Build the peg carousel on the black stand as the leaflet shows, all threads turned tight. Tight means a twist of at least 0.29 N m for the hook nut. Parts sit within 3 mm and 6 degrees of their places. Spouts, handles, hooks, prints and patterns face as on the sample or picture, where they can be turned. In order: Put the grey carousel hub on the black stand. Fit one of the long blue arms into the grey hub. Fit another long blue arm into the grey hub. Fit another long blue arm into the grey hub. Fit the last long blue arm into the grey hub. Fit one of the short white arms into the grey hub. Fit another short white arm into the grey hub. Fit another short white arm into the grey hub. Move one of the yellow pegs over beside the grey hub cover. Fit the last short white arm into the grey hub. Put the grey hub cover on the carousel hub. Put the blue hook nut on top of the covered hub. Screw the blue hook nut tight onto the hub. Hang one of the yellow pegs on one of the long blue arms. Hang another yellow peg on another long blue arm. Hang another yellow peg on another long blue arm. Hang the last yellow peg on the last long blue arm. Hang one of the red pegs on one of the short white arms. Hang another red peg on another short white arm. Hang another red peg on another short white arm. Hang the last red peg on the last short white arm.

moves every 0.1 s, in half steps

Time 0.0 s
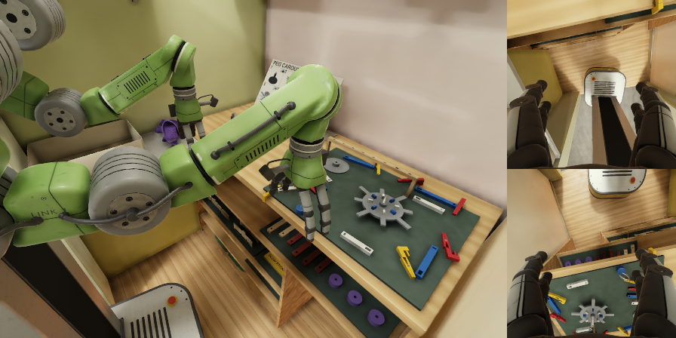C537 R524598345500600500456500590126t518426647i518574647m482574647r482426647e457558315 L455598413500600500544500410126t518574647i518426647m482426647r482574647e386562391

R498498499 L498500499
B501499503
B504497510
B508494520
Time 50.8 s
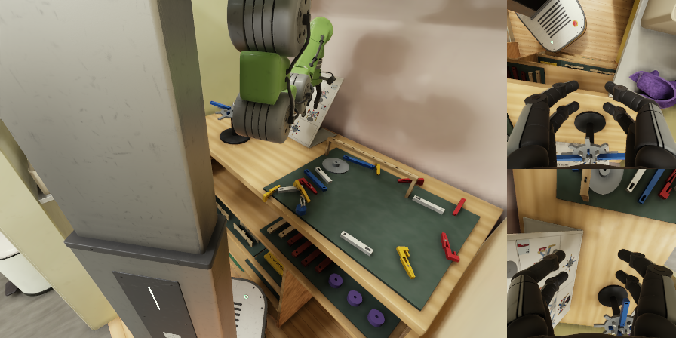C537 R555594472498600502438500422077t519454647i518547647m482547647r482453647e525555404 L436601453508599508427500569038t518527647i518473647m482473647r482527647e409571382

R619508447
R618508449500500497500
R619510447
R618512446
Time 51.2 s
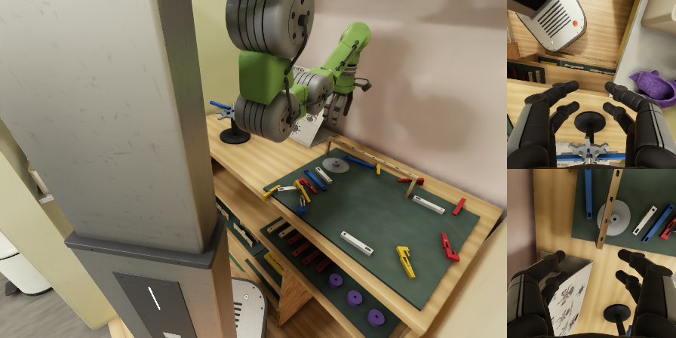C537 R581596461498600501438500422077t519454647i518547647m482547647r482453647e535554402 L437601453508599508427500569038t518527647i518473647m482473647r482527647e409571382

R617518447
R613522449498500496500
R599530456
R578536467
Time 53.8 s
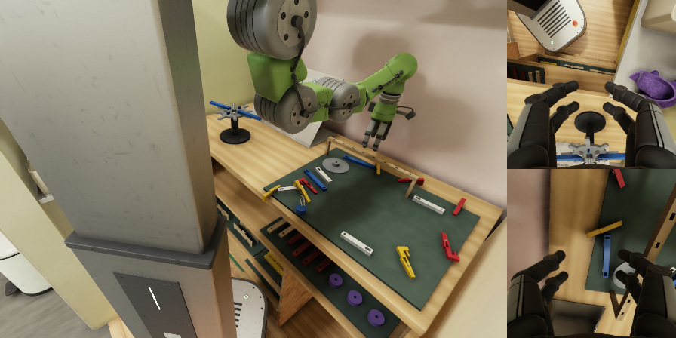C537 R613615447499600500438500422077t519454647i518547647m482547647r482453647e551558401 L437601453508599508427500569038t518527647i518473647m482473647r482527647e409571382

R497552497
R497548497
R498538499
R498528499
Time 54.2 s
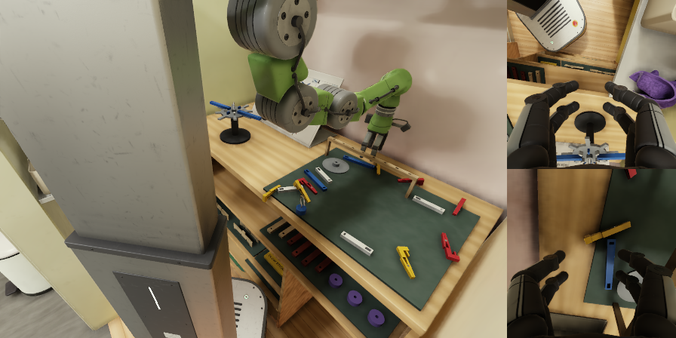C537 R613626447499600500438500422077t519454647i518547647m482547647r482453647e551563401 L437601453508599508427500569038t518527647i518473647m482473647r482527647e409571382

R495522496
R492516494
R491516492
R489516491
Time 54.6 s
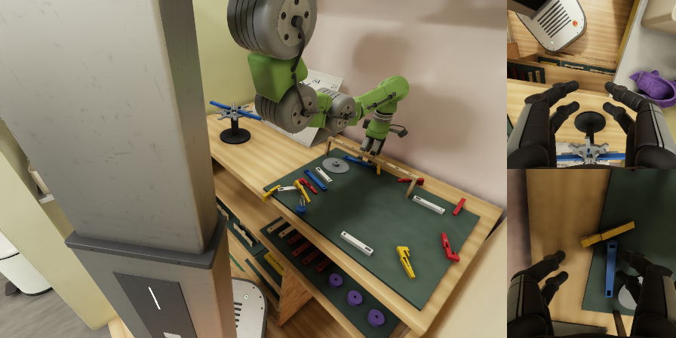C537 R612631446499600500438500422077t519454647i518547647m482547647r482453647e550565400 L437601453508599508427500569038t518527647i518473647m482473647r482527647e409571382

R489514491
R494510495
R497508497
hold
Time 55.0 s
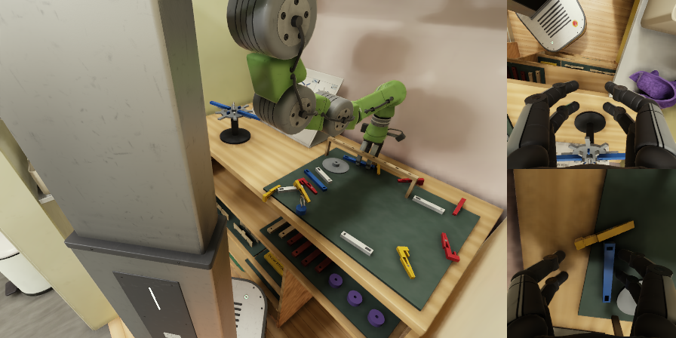C537 R611634445500600500438500422077t519454647i518547647m482547647r482453647e549566399 L437601453508599508427500569038t518527647i518473647m482473647r482527647e409571382

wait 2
Rt500504500i500495500m500495500r500504500
Rt500510500i500489500m500489500r500510500
Rt500511500i500488500m500488500r500511500
Rt500511500i500488500m500488500r500512500
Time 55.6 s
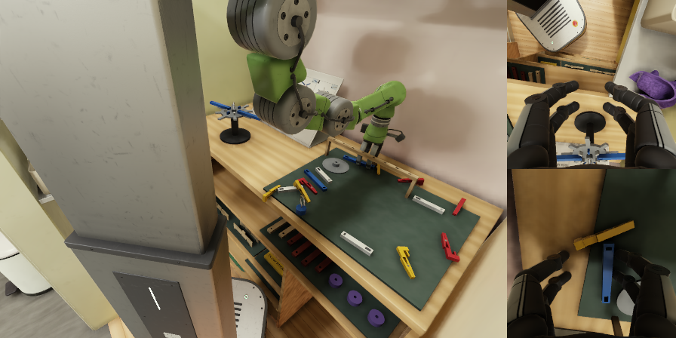C537 R611634445500600500438500422063t519462647i518541647m482539647r482461647e549566399 L437601453508599508427500569038t518527647i518473647m482473647r482527647e409571382

Rt500512500i500488500m500488500r500512500
Rt500513500i500488500m500488500r500512500
Rt500513500i500488500m500488500r500513500
Rt500514500i500488500m500488500r500513500
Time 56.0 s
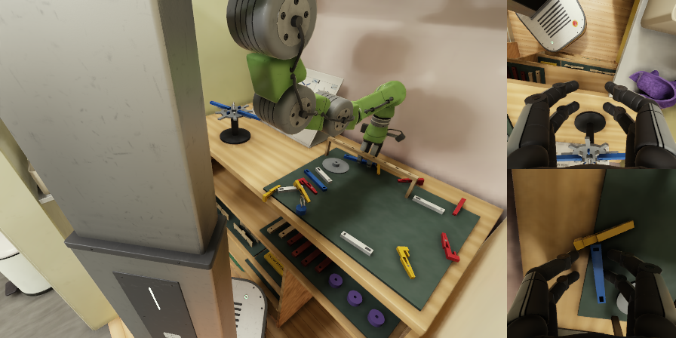C537 R611634445500600500438500422038t519476647i518530647m482526647r482474647e549566399 L437601453508599508427500569038t518527647i518473647m482473647r482527647e409571382

Rt500507500i500487500m500488500r500513500
Rt500507500i500487500m500495500r500506500
Rt500504499i500488499m500494499r500506499
Rt500508497i500492497m500492497r500509497
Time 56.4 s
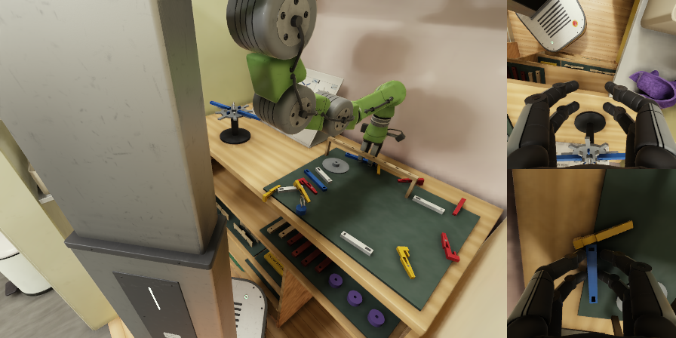C537 R611634445500600500438500422016t519486647i518518647m482516647r482485647e549566399 L437601453508599509427500569038t518527647i518473647m482473647r482527647e409571382

Rt500519491i500477489m500474488r500526487
Rt500526486i500468481m500465480r500535479
Rt500521489i500473485m500469483r500530483
Rt499518491i500476488m500473486r500526486
Rt499515493i500479491m500476489r500523489
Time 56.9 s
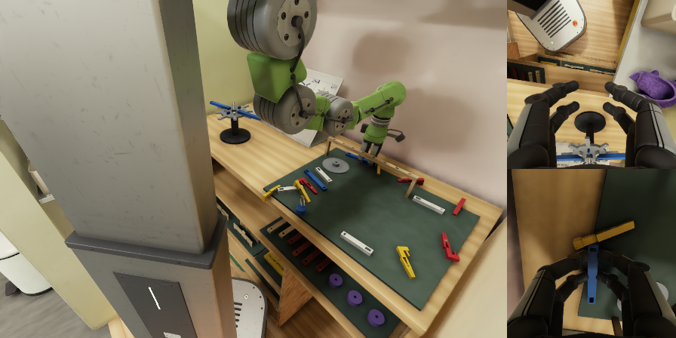C537 R611634445500600500438500422009t519490646i518515645m482513646r482488646e549567399 L437601453508599508427500569038t518527647i518473647m482473647r482527647e409571382

Rt499514494i500481492m500478490r500521490
Rt500513494i500483493m500479491r500520491
R498488499t500512495i500485494m500481492r500518492
R498468499t500511495i500486494m500483493r500517493
R497438497t500510496i500487495m500484493r500516493
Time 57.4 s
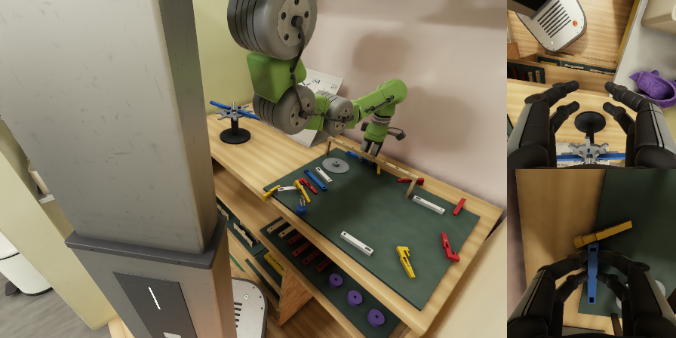C537 R611631445500600500438500422010t519490646i518515646m482514646r482488646e549566399 L437601453507599508427500569038t518527647i518473647m482473647r482527647e409571382

R497406497i500488496m500485494r500515494
R492392501t500509496i500489496r500514494
R481396508i500490496m500486494
R458414520500498500500t500508497i500490496m500487495r500513495
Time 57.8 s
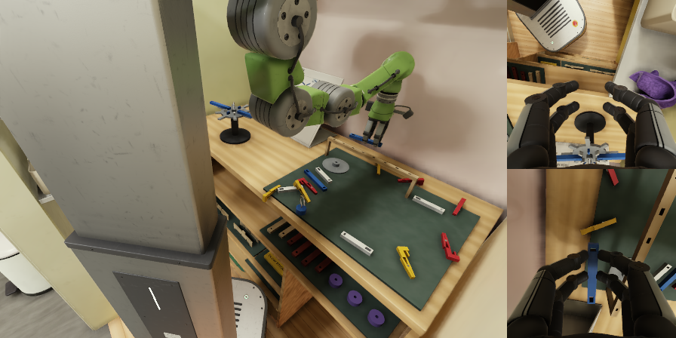C537 R609610446500600501438501422010t519490646i518516646m482514646r482488646e548559399 L437601453508599508427500569038t518527647i518473647m482473647r482527647e409571382

R429430538500492500500t500507497i500491496r500512495
R402446552499480502500i500490496
R386460559499466502500i500491496m500488495
R379470564500456500500i500491497
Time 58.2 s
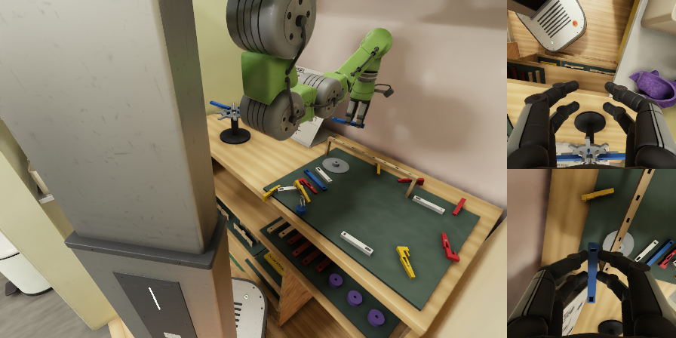C537 R590598456501600501450501414010t519490646i518516646m482514646r482488646e539555401 L437601453507599508427500569038t518527647i518473647m482473647r482527647e409571382

R376476567502448501500
R378480569502444501500i500490497m500486495
R383484573502444501500t500508497
R386486575502446501500
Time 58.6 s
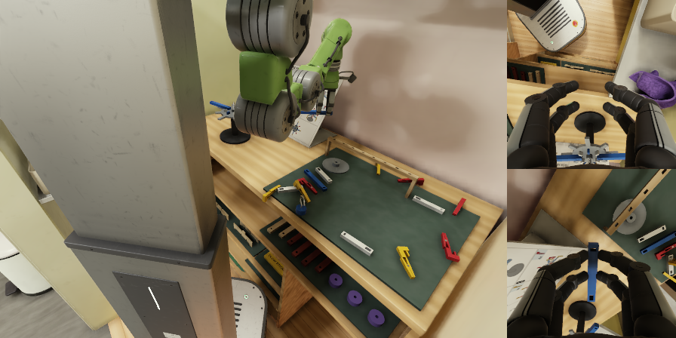C537 R564594472501600502488502401010t519490646i518516646m482514646r482488646e528553406 L437601453507599508427500569038t518527647i518473647m482473647r482527647e409571382

R385486577502444501500
R386488578503444503500t500507497i500492497m500488495r500511495
R388490579503444503500t500506498i500493498m500489496r500510496
R388490579503444503500t500505498i500494498m500490496r500509497
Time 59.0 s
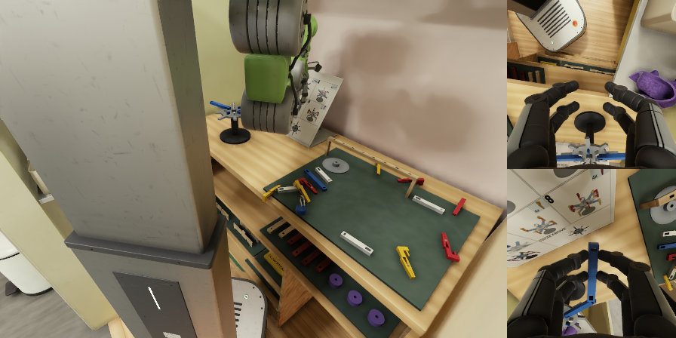C537 R540592489499600502530502405011t519490646i518516646m482514646r482488646e521549416 L437601453507599509427500569038t518527647i518473647m482473647r482527647e409571382

R386490581503446503500
R389494580504446501500t500505498i500495498m500491496r500508497
R389498580504448501500t500504498i500496499m500492497r500508497
R395506577503454503500i500497499r500507497
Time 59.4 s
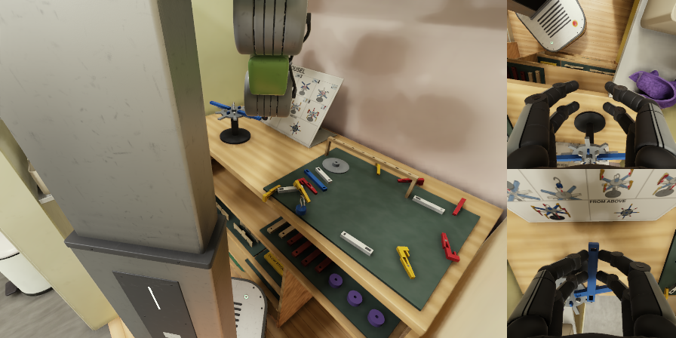C537 R515591507497600502565503424011t519490646i518517646m482514646r482487646e512543430 L436601453507599509427500569038t518527647i518473647m482473647r482527647e409571381

R406516569503466503500i500495498
R427526552503478503500i500494498m500490496r500509497
R454532532t500506498i500491497m500488495r500511496
R477532515t500507497i500490497m500486494r500512495
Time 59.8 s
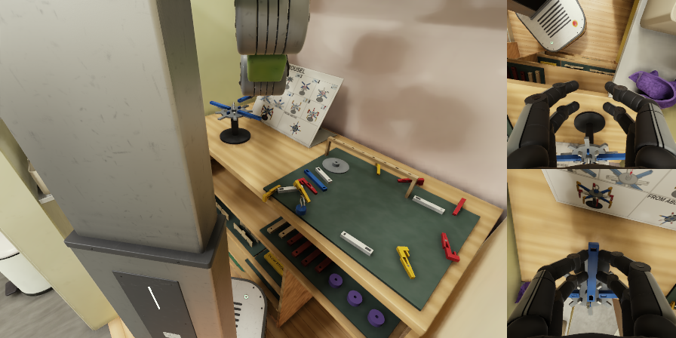C537 R499596519496600501578504437011t519489646i518517646m482514646r482487646e505538441 L436601453508599508427500569038t518527647i518473647m482473647r482527647e409571381

R493526505r500513495
R500516500i500491497m500487495r500512495
Ri500492497m500488495
Rr500511495
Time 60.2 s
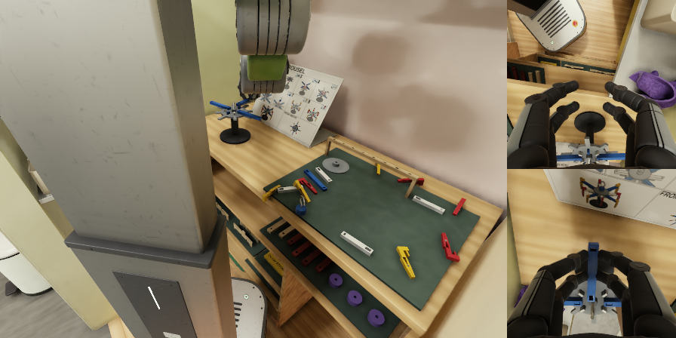C537 R498601520496600502578505437011t519490646i518516646m482514646r482487646e504540441 L436601453508599508427500569038t518527647i518473647m482473647r482527647e409571381

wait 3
Ri500491497m500486494r500512495
Rt499508497r500513495
hold
hold
Rt500507497m500487495r500512495
hold
R503500497t500506497i500493498m500488495r500511496
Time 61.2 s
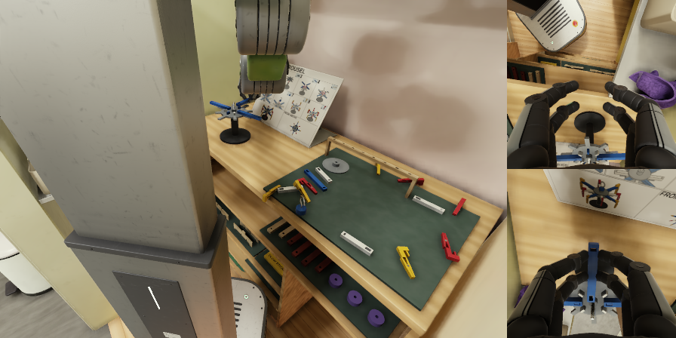C537 R498601520496600503578505437010t519490646i518516646m482514646r482488646e504540441 L436601453508599508427500569038t518527647i518473647m482473647r482527647e409571381

hold
hold
R501498496t500507497i500492497m500487495r500512495
Rt500508497i500490497m500486494r500513495
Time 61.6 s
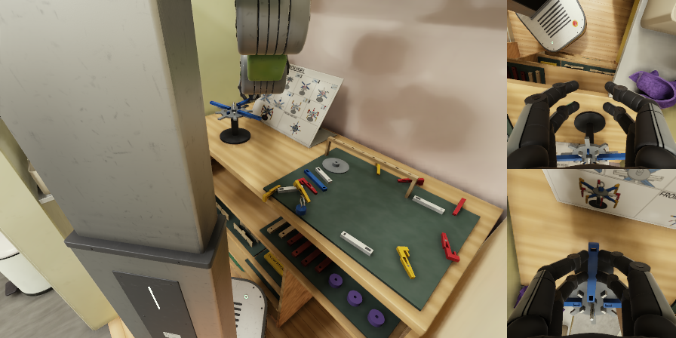C537 R498601520496600503578505437011t519490646i518516646m482514646r482487646e504540441 L436601453508599508427500569038t518527647i518473647m482473647r482527647e409571381

Rm500485493r500514494
Rm500485494
Ri500491497r500513495
Rt500507497i500492497m500487495r500512495
Ri500493498m500488495
Rt500506497i500494498r500511496
Rr500510496
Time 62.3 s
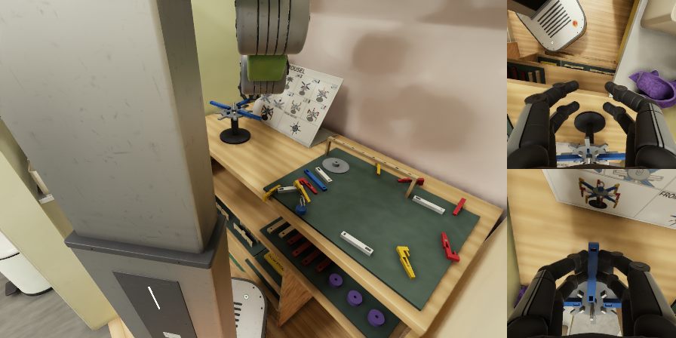C537 R498601520496600503578505437011t519490646i518516646m482514646r482488646e504540441 L436601453508599508427500569038t518527647i518473647m482473647r482527647e409571381

Rm500489496
Ri500492497m500487495r500511495
R500498497500498500500t500508497i500490497m500485494r500513495
R497498500498494496500r500514494
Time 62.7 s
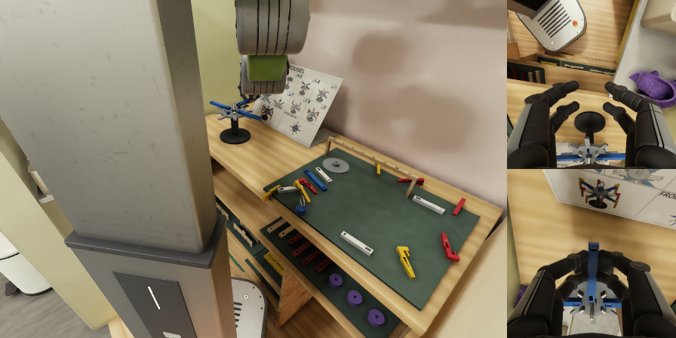C537 R498601520496600503578505438011t519490646i518516646m482514646r482488646e504540441 L436601453508599508427500569038t518527647i518473647m482473647r482527647e409571381

R494500501498488493500i500490496m500484493
R494500501498490493500m500485494
R497502500498494496500t500507497i500492497m500486494r500512495
R498506499498496499500i500493498m500487495
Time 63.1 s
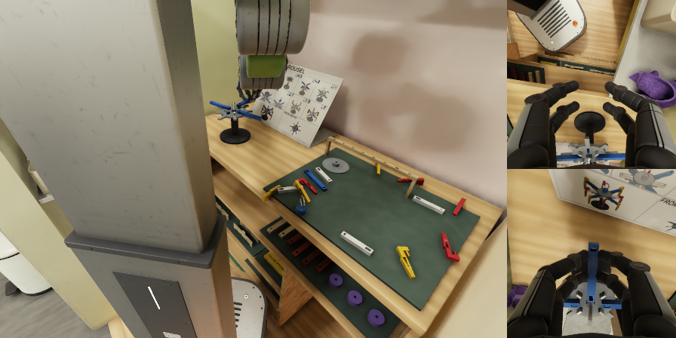C537 R497601521500600500582500443010t519490646i518516646m482514646r482488646e502538443 L436601453508599508427500569038t518527647i518473647m482473647r482527647e409571381

R500510497r500511496
R501512496e500510503
R501510498t500506497e500510503
Rm500488495
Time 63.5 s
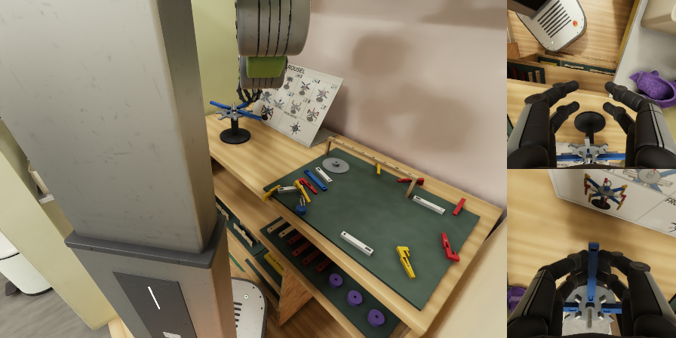C537 R497604521500600500583500444011t519490646i518517646m482514646r482487646e502539444 L436601453508599508427500569038t518527647i518473647m482473647r482527647e409571381

hold
R501498496
Rt500507497i500491497m500486494r500513495
Rt500508497i500490497m500485494
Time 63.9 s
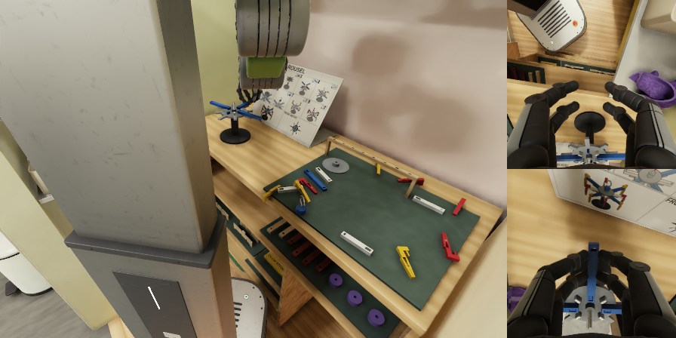C537 R497604521500600500583500444011t519490646i518516646m482514646r482487646e502539444 L436601453508599508427500569038t518527647i518473647m482473647r482527647e409571381

Rt500506497i500492497m500488495r500511495
R500500497t500502499i500497499m500495498r500504498
R500502497t500499500i500501500m500501500r500499500
Rt500499500i500502500r500499500
Rt500498500i500502500m500502500r500498500
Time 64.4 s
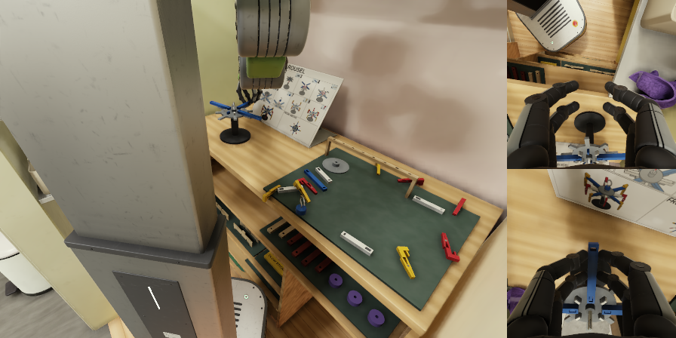C537 R497605521500600500583500444014t519488646i518518646m482515646r482486646e502539444 L436601453508599508427500569038t518527647i518473647m482473647r482527647e409571382

Rt500498500i500502500m500502500r500498500
R501496496t500494500i500505500m500505500r500495500
R501482496t500491500i500507500m500508500r500492500
R504464495t500492500i500505500m500506500
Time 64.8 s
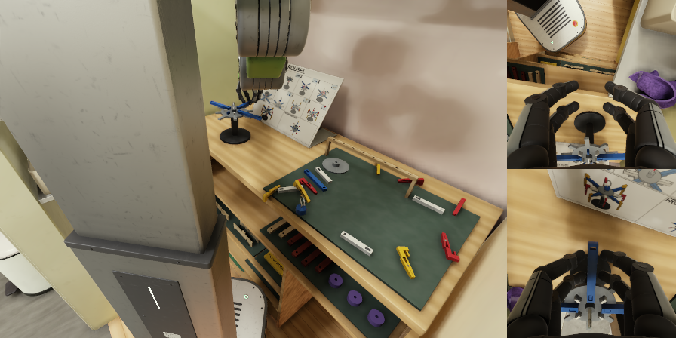C537 R497603521500600500582500443023t519483646i518522646m482519646r482482646e502539443 L436601453508599508427500569038t518527647i518473647m482473647r482527647e409571382

R517452483500502500500i500501500
R533448465500506500500t500498500
R556458443500520500500
R576472425498538499500
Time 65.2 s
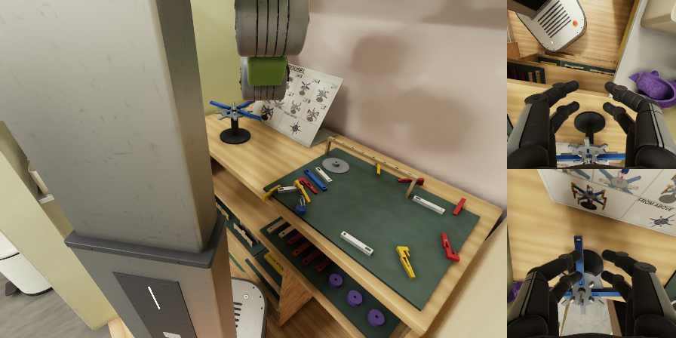C537 R504593514500600501578501438030t519478646i518523646m482523646r482477646e506540437 L436601453508599508427500569038t518527647i518473647m482473647r482527647e409571381

R587484414497560500500
R591494412497578500500
R593500410497586500500
R593504410497590500500
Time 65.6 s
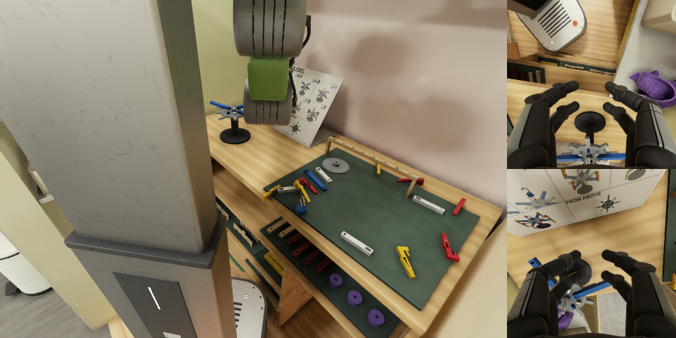C537 R523591496500600501536501407030t519478646i518523646m482523646r482477646e514548421 L436601453508599508427500569038t518527647i518473647m482473647r482527647e409571382

R590506411497590500500
R590508411497590500500e525512433
R590510411498590499500e523508436
R591512409498590499500
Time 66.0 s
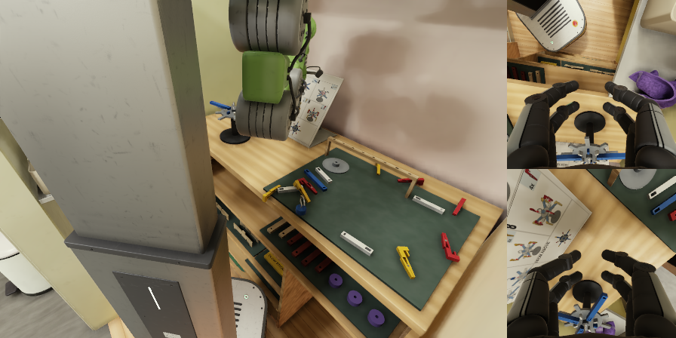C537 R543593477500600502469501405030t519478646i518523646m482523646r482477646e520553406 L436601453508599508427500569038t518527647i518473647m482473647r482527647e409571382

R590518411497588500500
R589522415497582500500
R574530426497566500500e514522463
R558538441497546500500e508518471
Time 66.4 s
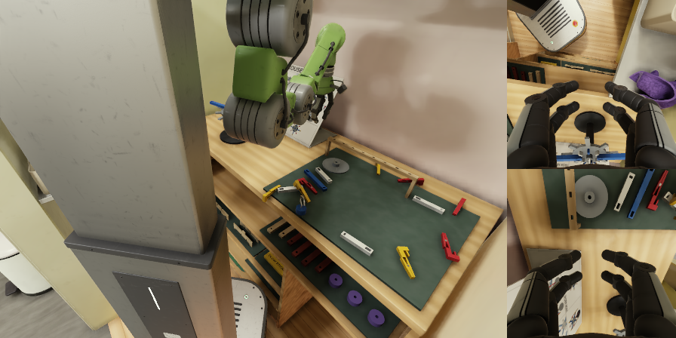C537 R561597459499600501422500438030t519478646i518523646m482523646r482477646e524559395 L437601453508599508427500569038t518527647i518473647m482473647r482527647e409571382

R539538462498526499500
R519534479498510499500
R508526491
R502518494
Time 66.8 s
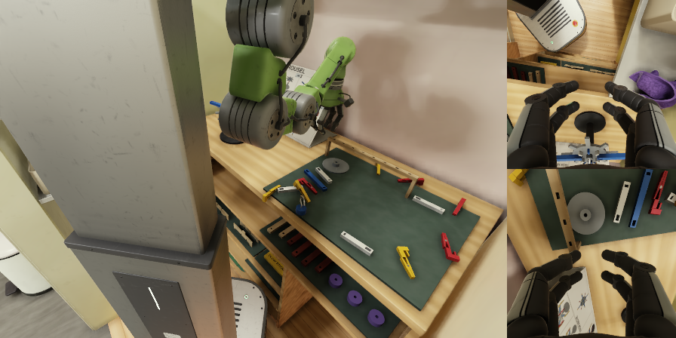C537 R567605454499600500415500448030t519478646i518523646m482523646r482477646e525563393 L437601453508599508427500569038t518527647i518473647m482473647r482527647e409571382

R500508497
hold
hold
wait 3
R497500497
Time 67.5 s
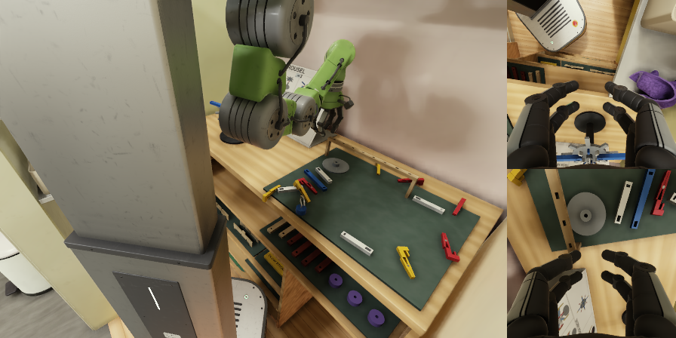C537 R567606454500600500415500447030t519478646i518523646m482523646r482477646e525563392 L437601453508599508427500569038t518527647i518473647m482473647r482527647e409571382

hold
R498498499
hold
R498498499
B500501499
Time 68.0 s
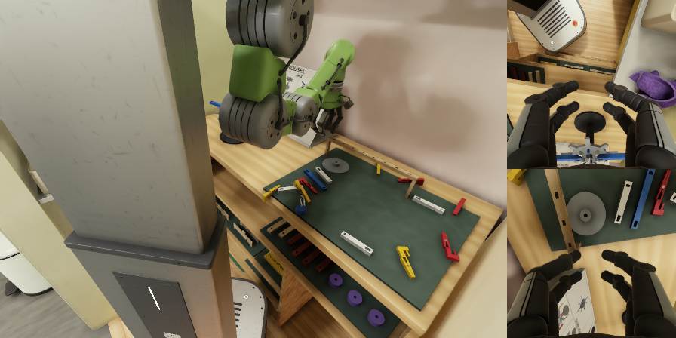C537 R567606454500600500415500447030t519478646i518523646m482523646r482477646e524563392 L437601453508599508427500569038t518527647i518473647m482473647r482527647e409571382

B497505490
B493512474
B490518459
B488521453
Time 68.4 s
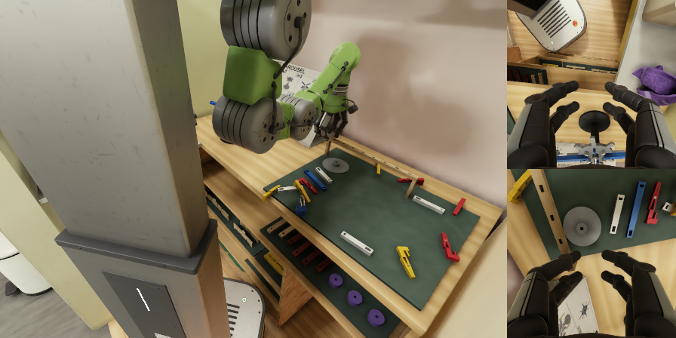C537 R569607444499600500411499454030t519478646i518523646m482523646r482477646e522563386 L439601453508599508432500574038t518527647i518473647m482473647r482527647e406571383

B489519459
B493512476
hold
hold
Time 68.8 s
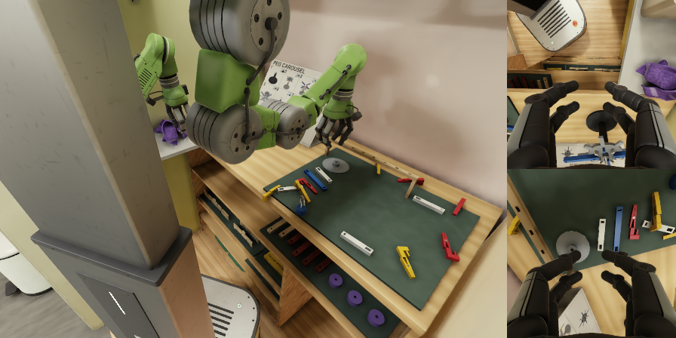C537 R568605431500600501408500461030t519478646i518523646m482523646r482477646e518564378 L439601451509599507439500579038t518527647i518473647m482473647r482527647e402571385

hold
hold
hold
hold
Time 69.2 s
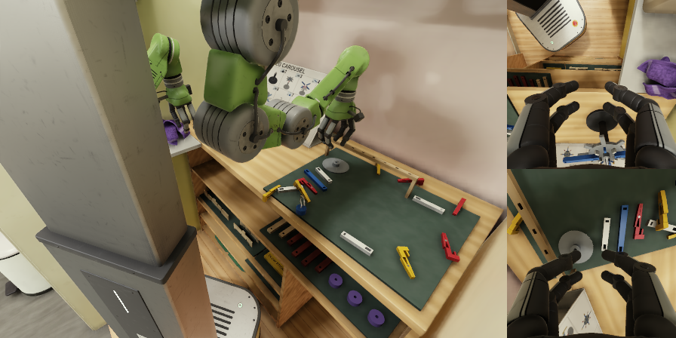C537 R570607433499600500408499461030t519478646i518523646m482523646r482477646e518563378 L441601452508599507438500579038t518527647i518473647m482473647r482527647e403571385

hold
hold
hold
hold
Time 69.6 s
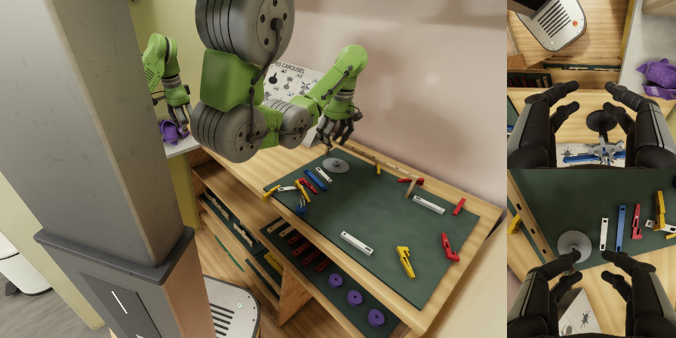C537 R569606432500600500408500461030t519478646i518523646m482523646r482477646e518563378 L440601451509599507438500579038t518527647i518473647m482473647r482527647e402571385

R492514491t500504500i500496500m500496500r500504500
R478528478
R466548464i500496500
R456564456t500503499i500495499m500495499r500505499
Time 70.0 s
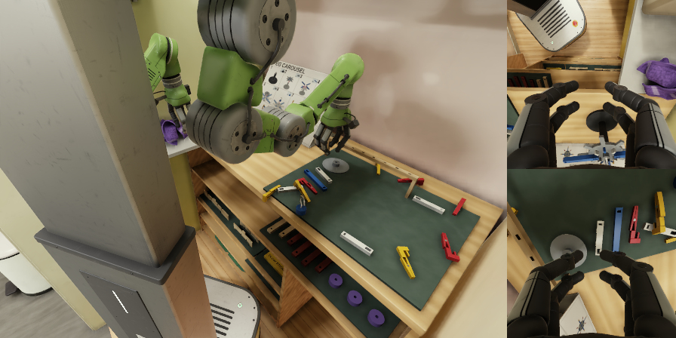C537 R565613428500600500408500461022t519481646i518520646m482520646r482480646e514568374 L440601451509599507438500579038t518527647i518473647m482473647r482527647e402571385

R454568455t500510496i500485495m500486495r500514495
R460560458t500502500i500497500m500498500r500502500
R468546468t500498501i500503501m500503501r500497501
R476530477m500507503r500493503
